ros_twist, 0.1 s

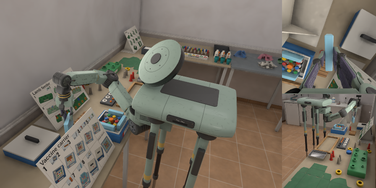R 600 181 208, 0 1 -100, 90 44 1, 23. Base. Camera -73 863 949, 28 -80 -53, -93 -37 7

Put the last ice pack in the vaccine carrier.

twist: {linear: {x: -0.038, y: -0.258, z: -0.002}, angular: {x: -0.03, y: 0.06, z: -0.50}}
gripper: {position: 0.013}
cmd_vel: {linear: {x: 0.000, y: 0.000}, angular: {z: 0.00}}
